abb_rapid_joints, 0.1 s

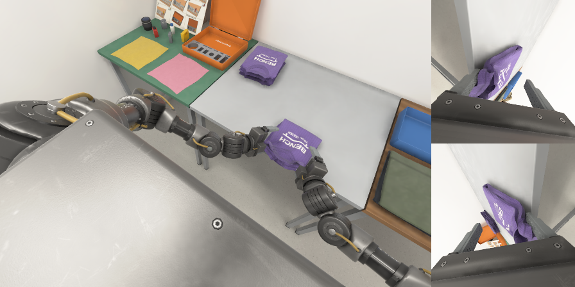R joints 38 24 -91 94 30 -43 -28, 569 -45 57, 81 36 -46, -50 1 -87, 95. L joints 42 34 -96 97 27 -37 -21, 571 108 58, 80 -39 -46, 50 -1 87, 96. Torso joints 836. Base. Camera 105 40 716, 42 31 -86, 59 -81 0
T_ROB_R: MoveAbsJ [38.2,24.5,-91.1,93.7,29.9,-42.9,-28.2], vmax, fine, tool0;
T_ROB_R: g_MoveTo 95.0;
T_ROB_L: MoveAbsJ [42.4,33.9,-95.8,96.9,26.6,-37.0,-20.8], vmax, fine, tool0;
T_ROB_L: g_MoveTo 96.0;
Set_torso [836.0];
Set_base [0.0,0.0,0.0];

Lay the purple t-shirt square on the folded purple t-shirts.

T_ROB_R: MoveAbsJ [37.1,24.1,-91.6,92.4,31.1,-41.7,-28.8], vmax, fine, tool0;
T_ROB_R: g_MoveTo 61.8;
T_ROB_L: MoveAbsJ [41.1,33.4,-96.3,95.7,28.0,-35.9,-21.5], vmax, fine, tool0;
T_ROB_L: g_MoveTo 62.4;
Set_base [-0.1,0.0,0.0];
